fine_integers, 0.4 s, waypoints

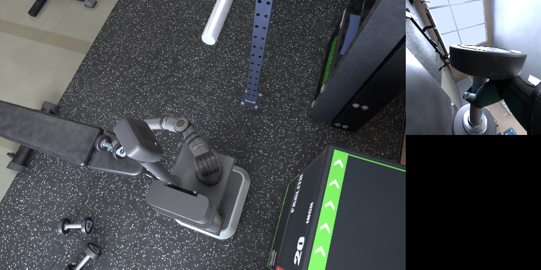R 14 600 544, -48 58 -66, -76 11 65, 0, tips 18 31 103, 18 39 102, 4 45 102. Camera -210 -201 2013, 30 20 -93, 34 -94 -10
1429,59957,54404,16133,-22962,-12655,0,1825,3095,10301,1751,3868,10205,427,4482,10184

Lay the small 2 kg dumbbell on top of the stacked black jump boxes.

4142,59517,58424,15839,-23501,-12673,0,1786,5906,8798,1586,2627,9504,422,4213,10030
